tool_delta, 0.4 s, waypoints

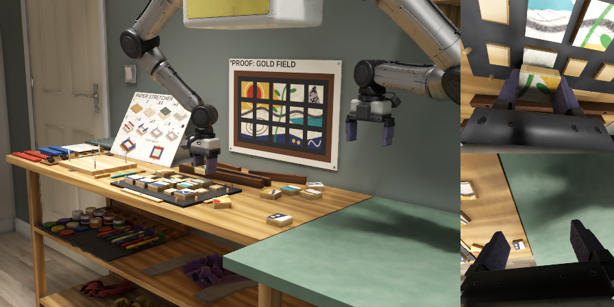R 373 228 1371, 0 100 0, 72 0 -69, 94. L -82 379 1673, 0 100 0, -71 0 70, 49. Base. Camera 446, 0 19 98, 100 0 0

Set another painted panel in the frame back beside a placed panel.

L511564508500500499490 B500500500
